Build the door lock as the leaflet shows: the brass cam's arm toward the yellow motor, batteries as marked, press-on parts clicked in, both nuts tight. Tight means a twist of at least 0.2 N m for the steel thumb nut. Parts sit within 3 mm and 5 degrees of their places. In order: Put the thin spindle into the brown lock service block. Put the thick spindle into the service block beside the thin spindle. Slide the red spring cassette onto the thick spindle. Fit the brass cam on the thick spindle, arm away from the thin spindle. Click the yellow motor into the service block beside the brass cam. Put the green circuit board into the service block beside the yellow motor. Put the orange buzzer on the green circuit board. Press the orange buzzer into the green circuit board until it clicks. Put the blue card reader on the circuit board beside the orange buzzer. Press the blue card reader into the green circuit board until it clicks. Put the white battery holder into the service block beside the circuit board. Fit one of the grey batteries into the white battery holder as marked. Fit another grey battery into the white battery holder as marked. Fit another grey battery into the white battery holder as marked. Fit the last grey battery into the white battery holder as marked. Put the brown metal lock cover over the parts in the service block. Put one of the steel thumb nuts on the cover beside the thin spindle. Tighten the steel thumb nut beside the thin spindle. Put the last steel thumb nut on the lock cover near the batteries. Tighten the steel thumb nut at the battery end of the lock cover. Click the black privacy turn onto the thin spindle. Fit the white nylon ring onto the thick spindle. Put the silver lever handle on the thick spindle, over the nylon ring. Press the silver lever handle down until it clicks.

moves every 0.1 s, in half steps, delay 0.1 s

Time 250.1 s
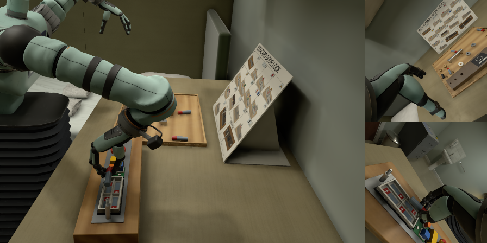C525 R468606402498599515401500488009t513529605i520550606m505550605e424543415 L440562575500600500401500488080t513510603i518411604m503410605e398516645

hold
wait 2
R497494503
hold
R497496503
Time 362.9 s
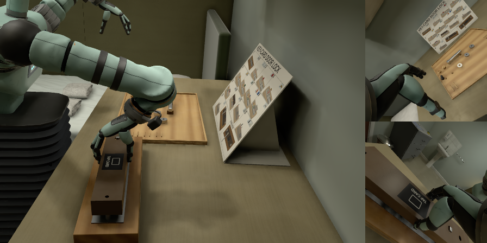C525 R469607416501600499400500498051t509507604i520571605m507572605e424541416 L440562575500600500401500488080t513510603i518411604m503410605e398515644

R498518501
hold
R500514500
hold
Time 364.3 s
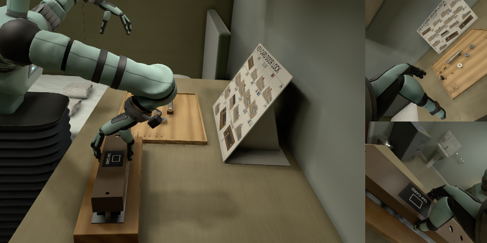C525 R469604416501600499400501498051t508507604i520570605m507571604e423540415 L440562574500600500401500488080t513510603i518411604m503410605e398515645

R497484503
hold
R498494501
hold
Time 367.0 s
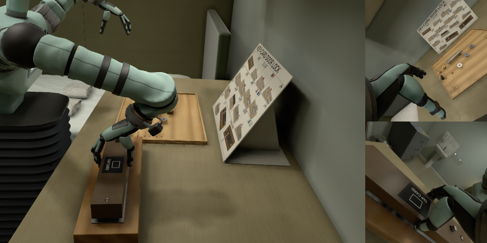C525 R469610416498600499400498499051t508507604i520570605m507571604e425542416 L440562574500600500401500488080t513510603i518411604m503410605e398515645

R497502503
R497496503500500500500
hold
hold
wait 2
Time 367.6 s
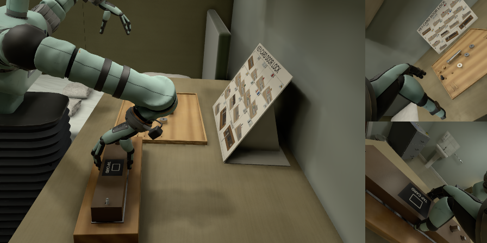C525 R469611416498600499400498499052t508506604i520570605m507571604e425543416 L440562575500600500401500488080t513510603i518411604m503410605e398515645

hold
R498496501t504522497i499490499m499489498
Rt500501500i500499500m500499500
Rt500499500i500501500m500501500
Rt500499500i500502500m500502500
Rt500499500i500502500m500502500
Rt500499500i500503500m500502500
R497496503t502492499i500508500m500508500
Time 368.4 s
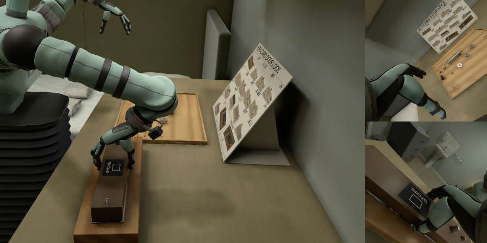C525 R469611415498600499400498499058t508503604i520573605m507574604e425543416 L440562575500600500401500488080t513510603i518411604m503410605e398515644

Rt503495500i500506500m499507500
Rt504498501i500502500m499504501
Rm499499501
R498486501t502502500
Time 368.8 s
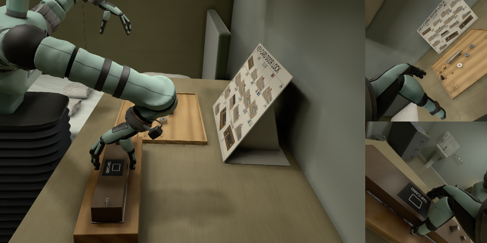C525 R469611416498600499400498499069t511498604i520579605m506580605e425543416 L440562575500600500401500488080t513510603i518411604m503410605e398515644

R498466501t501502500
R497456503
R497460503
R498472501
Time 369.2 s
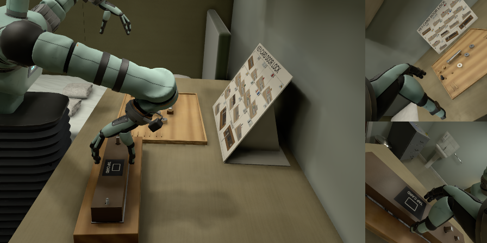C525 R469605416498600499400498499066t512500604i520578605m506579606e424540416 L440562575500600500401500488080t513510603i518411604m503410605e398515644

hold
hold
R496496501
hold
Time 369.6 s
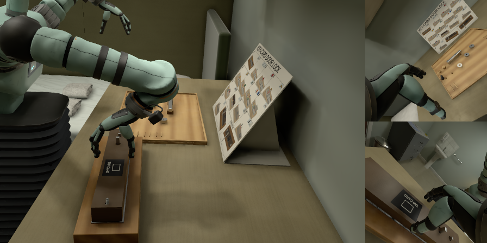C525 R469602416498600499400498499065t512500604i520578605m506579606e424539416 L440562575500600500401500488080t513510603i518411604m503410605e398515644

hold
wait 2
R501484523500496500500t501506500i500494500m500495500
R505472547500490500500t501512500i500489500m500489500
R511462577500482500500t500512500i500488500m500488500
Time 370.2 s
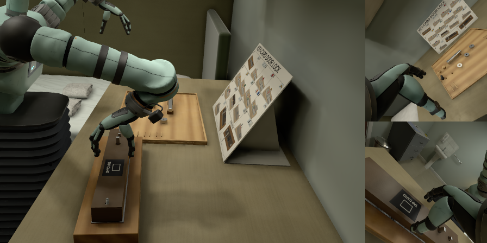C525 R469600419498600499400498496059t513503604i520575605m506576606e424538417 L440562574500600500401500488080t513510603i518411604m503410605e398515644

R514458605500474500500t500504500i500498500m500498499
R514478620500464500500t501516498i500492499m500493498
R516502625502458499500t500503500i500498500m500497500
R517514627503454501500t501511498i500493499m500492499
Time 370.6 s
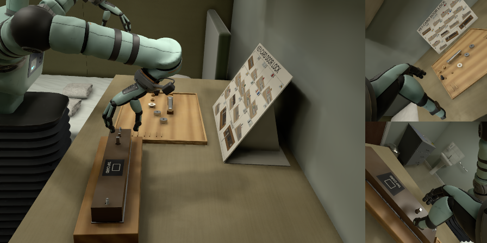C525 R473595442498600498404498474036t513517604i520565605m506566604e433535426 L440562575500600500401500488080t513510603i518411604m503410605e398515644

R517518627502452499500t499496501i500501501m500500501
R516520625504452499500i500501500
R516522625504452499500m500502501
R517522627504452499500t500497500i500501500
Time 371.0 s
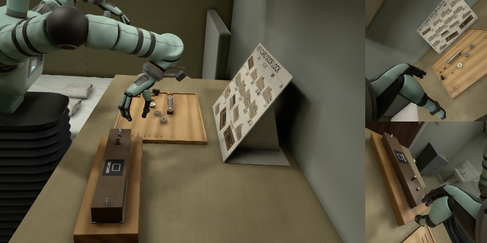C525 R477600469499600498419498441036t513516605i520564605m506565605e445536442 L440562575500600500401500488080t513510603i518411604m503410605e398515644

R517520627504452499500
R517520627502452499500
R518522625501452497500
R517528623503456497500
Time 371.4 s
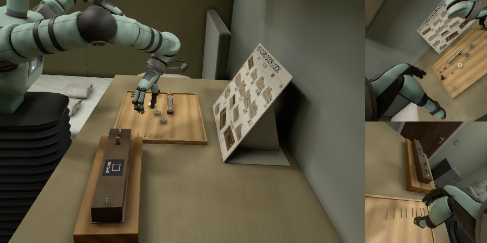C525 R481605498499600499446498416038t513514605i520565605m506565606e454538467 L440562575500600500401500488080t513510603i518411604m503410605e398515644

R515534617504462499500
R514538599502472499500
R511538577501480497500
R507530553503488497500
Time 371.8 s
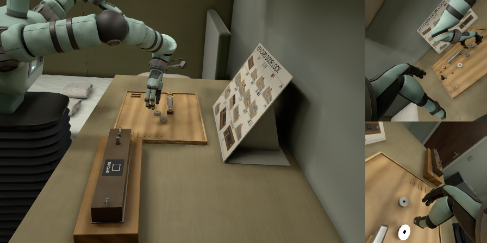C525 R485613522500600499470499405038t513514604i520565605m506565606e454545489 L440562575500600500401500488080t513510603i518411604m503410605e398515644

R506518530504492499500
R502508512502496499500
hold
hold
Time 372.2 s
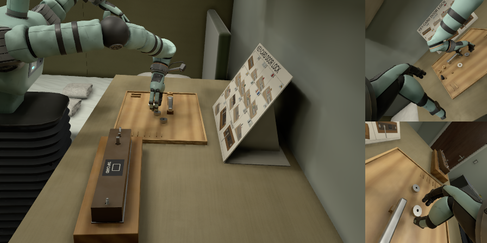C525 R486617528500600500474500403038t513514604i520565605m506565606e454548494 L440562575500600500401500488080t513510603i518411604m503410605e398515644

hold
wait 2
R501498496
R500498494
hold
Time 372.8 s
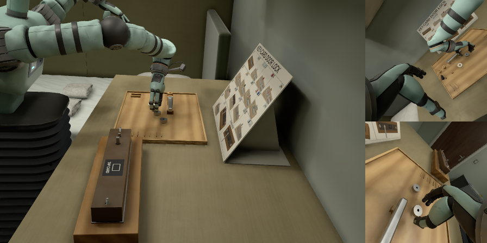C525 R486617528500600500474500403038t513514604i520565605m506565606e454548493 L440562575500600500401500488080t513510603i518411604m503410605e398515644

hold
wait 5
R497500499
R497510497500498500500
R499520496501496502500
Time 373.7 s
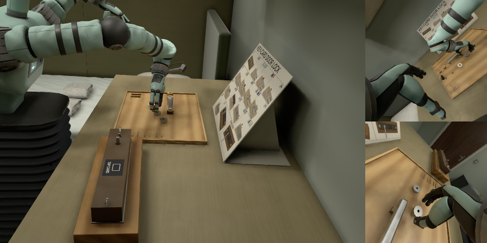C525 R486618527500600500475500403038t513514604i520565605m506565606e454549493 L440562575500600500401500488080t513510603i518411604m503410605e398515644

R499520496
R497512497
R497506499
hold
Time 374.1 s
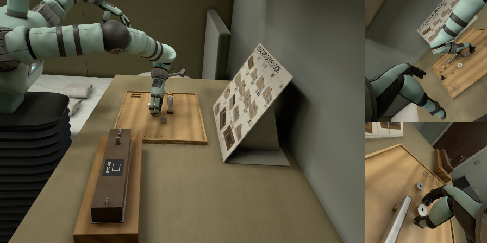C525 R486622527499600500476500403038t513514604i520565605m506565606e454551493 L440562575500600500401500488080t513510603i518411604m503410605e398515644

hold
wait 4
Rt500505500i500495500m500494500
hold
Rt500505500i500495500m500494500
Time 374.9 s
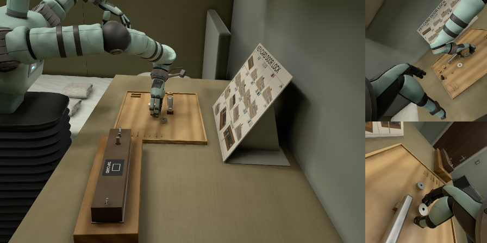C525 R486622527499600500476500403031t513517605i520561605m506560606e454551493 L440562575500600500401500488080t513510603i518411604m503410605e398515644

Rt500505500i500495500m500494500
Rt500504500i500495500m500494500
Rt500504500i500495500m500494500
Rt500500499i500495500m500499500
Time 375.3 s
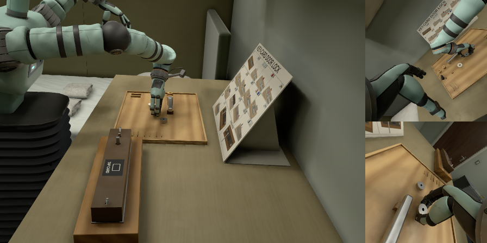C525 R486622527499600500476500403022t513521605i520556606m506555606e454551493 L440562575500600500401500488080t513510603i518411604m503410605e398515644

Rt500501500i500498500m500498499
Rt501509498i500497499m500495498
Rt501517496i499494498m499492497
hold
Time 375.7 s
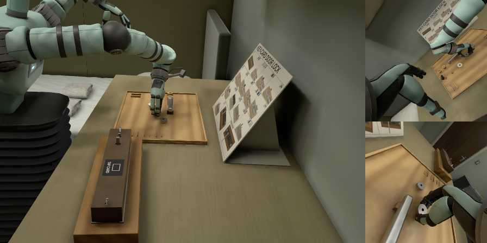C525 R486622527499600500476500403020t513522604i520554605m506553605e454551493 L440562575500600500401500488080t513510603i518411604m503410605e398515644

Ri499493498m499492497
hold
hold
hold
hold
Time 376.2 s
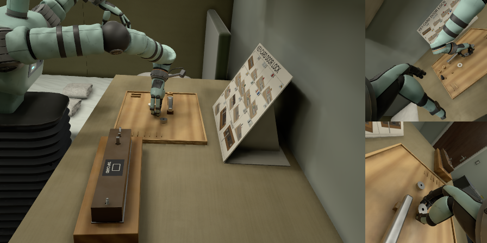C525 R486622527499600500476500403019t512522604i520554605m505553605e454551493 L440562575500600500401500488080t513510603i518411604m503410605e398515644

Rt503515496
hold
hold
Rt501515496i499492498
Rt500515496m500494498
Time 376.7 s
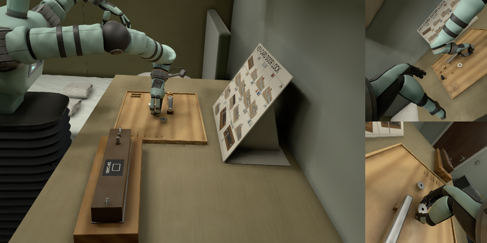C525 R486622527499600500476500403019t514522604i520554605m505552605e454551493 L440562575500600500401500488080t513510603i518411604m503410605e398515644

hold
hold
hold
hold
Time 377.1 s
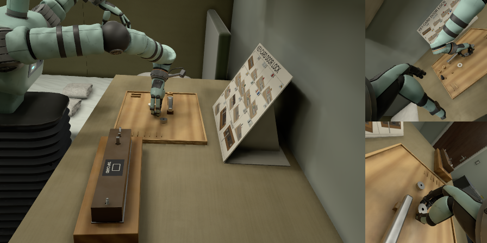C525 R486622527499600500476500403018t513522604i521554606m505553606e454551493 L440562575500600500401500488080t513510603i518411604m503410605e398515644

R497482497
R497468497e499488496
R497466497e499488498
R497470499
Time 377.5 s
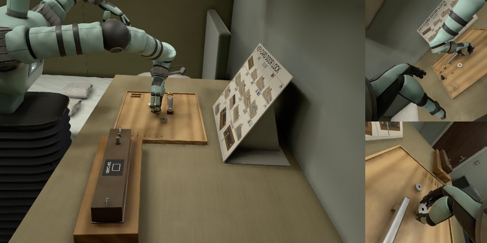C525 R486618527500600500476500403018t513522604i521554606m505553606e454548492 L440562575500600500401500488080t513510603i518411604m503410605e398515644

R497480499
hold
hold
hold
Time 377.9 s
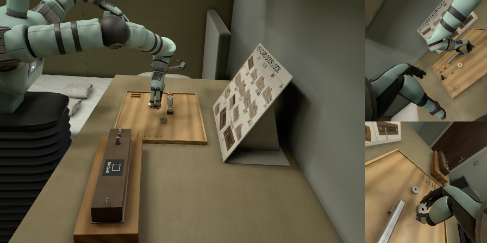C525 R486615527499600500476500403018t513522604i521554606m505553606e454547492 L440562575500600500401500488080t513510603i518411604m503410605e398515644

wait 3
R493488479500502500500
R488476458500508500500
R480466433500514500500
R473460412500520500500
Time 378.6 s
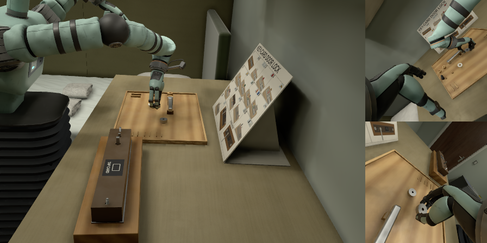C525 R484612521500600500472500404018t513522604i521554606m505553606e455542483 L440562575500600500401500488080t513510603i518411604m503410605e398515644

R469462399498528501500
R466464391499534503500
R467466389499538503500
R468466390499538503500e473490399
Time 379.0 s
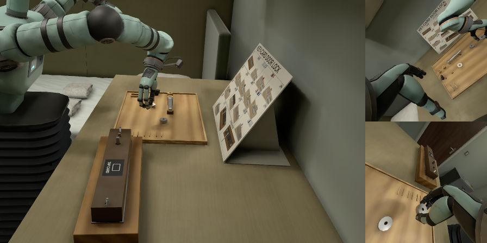C525 R478605499500600500452500412018t513522604i521554606m505553606e452536459 L440562575500600500401500488080t513510603i518411604m503410605e398515645

R466466391498536501500
R466468389496536501500
R466472391497536503500
R469480399499532503500
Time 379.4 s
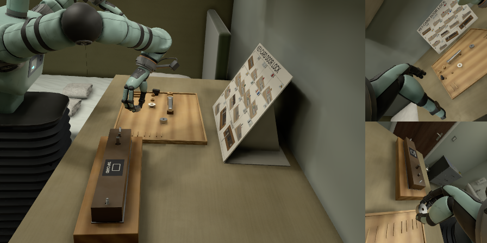C525 R471598475499600500429499429018t513522604i521554606m505553606e441533438 L440562575500600500401500488080t513510603i518411604m503410605e398515645

R474498414498524501500
R479516431498516501500
R487518454498508501500
R491510473498504501500
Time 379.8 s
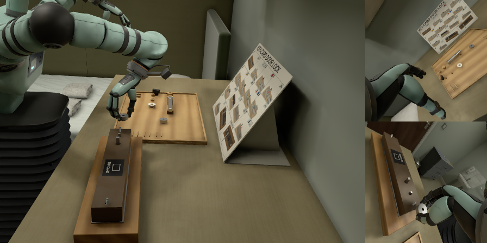C525 R466599457499600500419499441018t513522604i521554606m505553606e433534427 L440562575500600500401500488080t513510603i518411604m503410605e398515645

R494504487
hold
hold
hold
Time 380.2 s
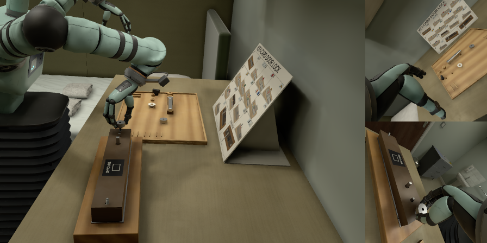C525 R465601455498600499418498442018t513522604i521554606m505553606e432535426 L440562575500600500401500488080t513510603i518411604m503410605e398515644

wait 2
R497496503
R497496505
hold
R498496501
hold
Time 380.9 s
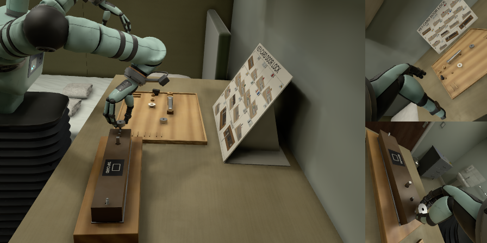C525 R465601455498600499418498442018t513522604i521554606m505553606e433535426 L440562575500600500401500488080t513510603i518411604m503410605e398515644

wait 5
R497496499
R497496497503500501500
hold
R498498501
R498500501
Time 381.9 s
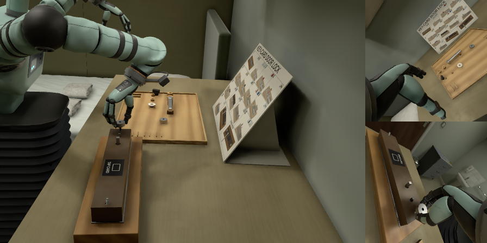C525 R465600455498600500418498442018t513522604i521554606m505553606e432535425 L440562575500600500401500488080t513510603i518411604m503410605e398515644

R498502501
R498504501
R496502501
R496500501
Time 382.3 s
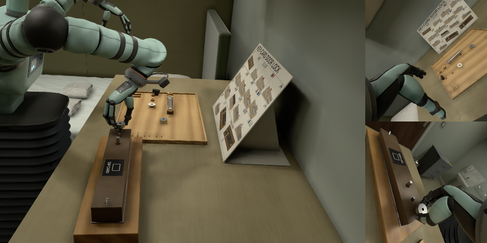C525 R465602455498600500418498442018t513522604i521554606m505553606e433536425 L440562575500600500401500488080t513510603i518411604m503410605e398515644

hold
hold
hold
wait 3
R498500501
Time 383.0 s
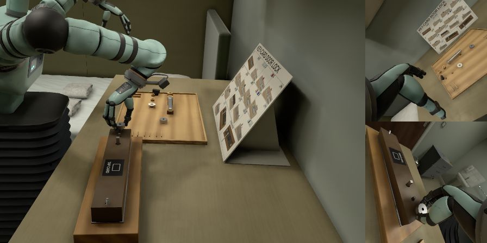C525 R465602455498600500418498442018t513522604i521554606m505553606e433536425 L440562575500600500401500488080t513510603i518411604m503410605e398515644

R498504501501500502500
hold
R498498501
hold
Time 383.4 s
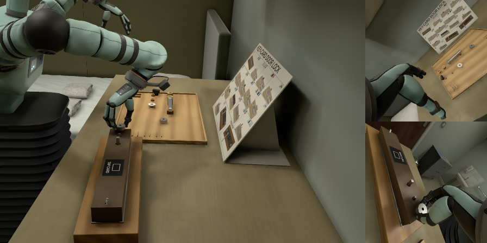C525 R465603455497600500418498442020t513521604i521555606m505553606e433536426 L440562575500600500401500488080t513510603i518411604m503410605e398515644

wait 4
Rt501507498i499496499m500497499
Rt500499500i500499500m500499500
Ri500501500m500501500
Rt500499500i500502500m500502500
Rt500499500i500502500m500503500
R498498501t500498500i500503500m500503500
Rt500492500i500508500m500510500
Rt500487500i499513500m500514500
Rt500485500i499515499m500516499
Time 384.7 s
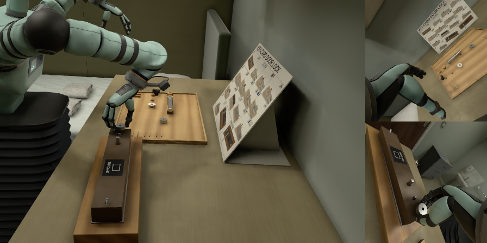C525 R465603455497600500418498442033t513516605i521561606m505561606e433536426 L440562575500600500401500488080t513510603i518411604m503410605e398515644

Rt500491500
hold
hold
R498496501501500497500
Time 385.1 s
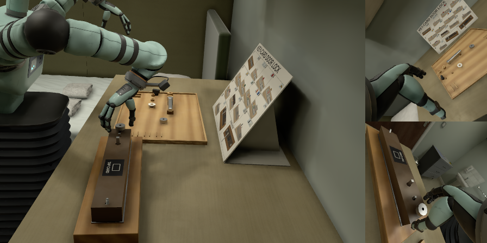C525 R465603455497600500418498442057t512505605i520574605m505574605e433536426 L440562575500600500401500488080t513510603i518411604m503410605e398515644

R496496501500502494500
R496498501500502494500
R500504500m501500500
R496506487499500498500
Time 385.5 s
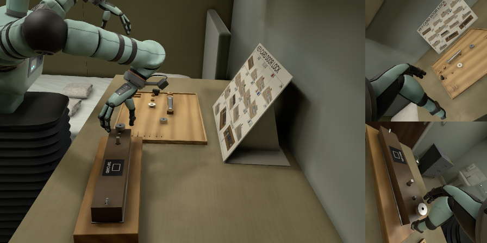C525 R465603455500600501418501443057t512504605i520574605m505574605e432537425 L440562575500600500401500488080t513510603i518411604m503410605e398515644

R486500465
R474496454
R464496461
R458496480
